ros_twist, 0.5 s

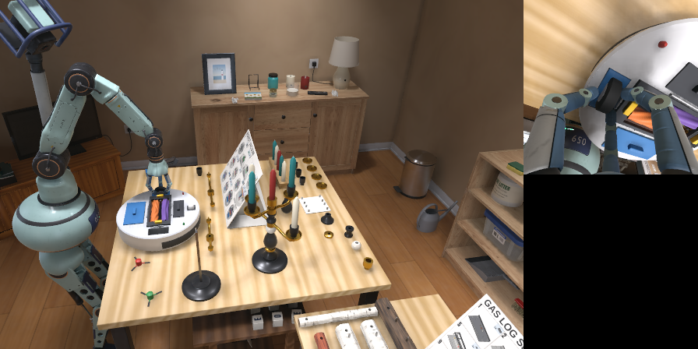R 397 3 99, -2 -3 -100, -2 -100 3, 37, tips 0 -29 147, 21 13 147, -22 13 147. Base. Camera 560 -1471 1080, 17 83 -53, 98 -19 2

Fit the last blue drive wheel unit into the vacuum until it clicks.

twist: {linear: {x: -0.017, y: 0.098, z: 0.114}, angular: {x: 0.02, y: 0.00, z: 0.06}}
gripper: {position: 0.046}
thumb: {thumb_x: 0.000, thumb_y: -0.005, thumb_z: 0.000}
index: {index_x: 0.013, index_y: 0.006, index_z: -0.001}
middle: {middle_x: -0.010, middle_y: 0.004, middle_z: 0.000}
cmd_vel: {linear: {x: 0.000, y: 0.000}, angular: {z: 0.000}}
